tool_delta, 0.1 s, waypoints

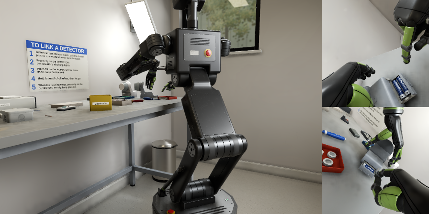R 72 103 1844, -29 96 -2, -96 -29 -7, 0, tips 33 78 95, 29 110 122, 6 40 64, -10 38 59, -22 37 55. L -81 61 1798, -22 97 -1, 4 0 -100, 96, tips 15 12 123, 21 -106 124, 4 -106 125, -12 -107 122, -28 -104 102. Base. Camera 988, 0 12 99, 100 1 0

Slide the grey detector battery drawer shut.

R500500500500500500500t501500499m500500500r500500500l501500500 L501501541500500500500t500500500i499500500m500500500r500501500l500500500 B500501500
